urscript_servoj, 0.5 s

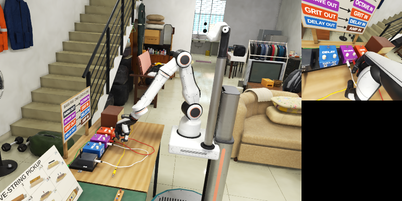R joints -22 11 137 -80 28 127, 519 116 106, 6 22 -97, 74 -66 -11, 14, tips 24 42 155, 24 91 157, 9 62 105, -14 57 94, -30 55 85. Torso joints 570. Base. Camera 131 1516 910, 13 -94 -33, -98 -16 6
servoj([-0.3779, 0.1968, 2.3943, -1.3950, 0.4842, 2.2252])
rq_move(229)
set_thumb([0.024, 0.042, 0.155])
set_index([0.024, 0.091, 0.157])
set_middle([0.009, 0.062, 0.105])
set_ring([-0.014, 0.057, 0.094])
set_little([-0.030, 0.055, 0.085])
set_torso([0.570])
set_base([0.000, 0.000, 0.0000])

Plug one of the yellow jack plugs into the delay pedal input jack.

servoj([-0.5179, 0.2440, 2.3855, -1.7054, 0.4016, 2.3532])
rq_move(230)
set_base([0.000, 0.000, 0.0001])
